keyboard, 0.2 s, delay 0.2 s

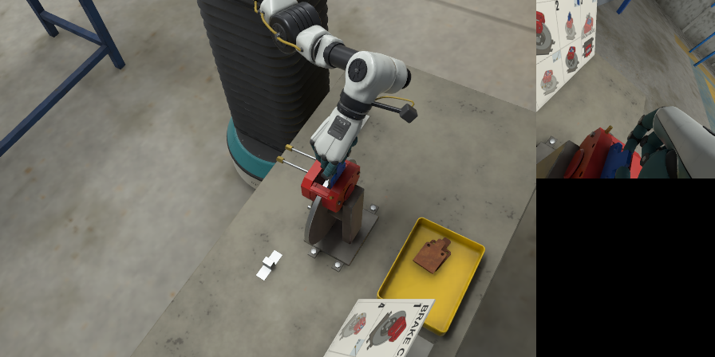R 31 898 562, -10 100 3, -62 -4 -79, 6, tips 18 31 107, 19 61 109, 6 45 63, -10 43 56, -22 42 51. Base. Camera 1950, -11 85 52, 99 13 0

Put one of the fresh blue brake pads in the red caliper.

> f5 x6
